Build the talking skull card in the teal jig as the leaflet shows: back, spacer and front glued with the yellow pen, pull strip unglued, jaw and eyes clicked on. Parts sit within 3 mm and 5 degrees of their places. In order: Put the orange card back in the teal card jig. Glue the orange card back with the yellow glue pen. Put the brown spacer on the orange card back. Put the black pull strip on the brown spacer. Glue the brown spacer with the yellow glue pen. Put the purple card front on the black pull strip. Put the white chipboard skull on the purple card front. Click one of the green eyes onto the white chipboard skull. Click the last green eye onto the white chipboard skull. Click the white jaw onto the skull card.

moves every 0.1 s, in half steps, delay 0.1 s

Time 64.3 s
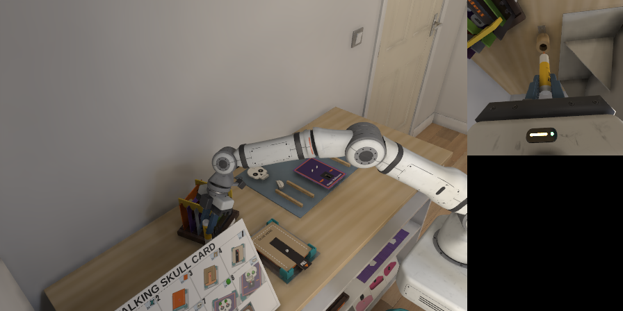C536 R467714448468590471568500427021e575646454

R581438539
R594456532
R605480523
R609500516
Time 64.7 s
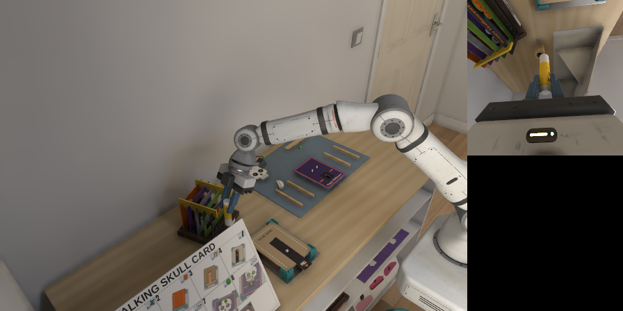C536 R485703456467590470568500427021e590628456

R609516509
R607526505
R606534501
R605540496
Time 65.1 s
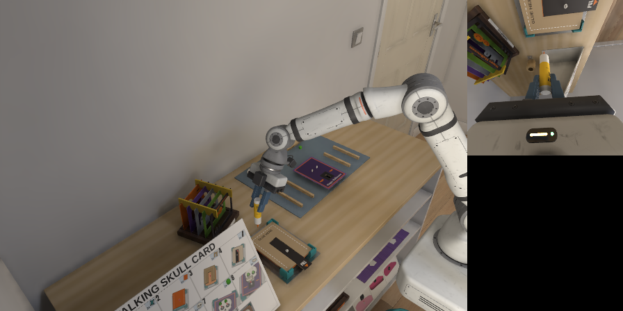C536 R507707458468590470568500427021e606615456

R604542498
R601542497
R595542497
R588542498
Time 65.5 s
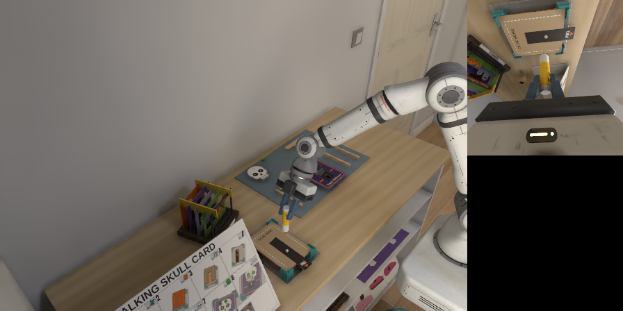C536 R529715457468590470568500427021e619608455

R572540498
R554538498
R534532500
R518526500
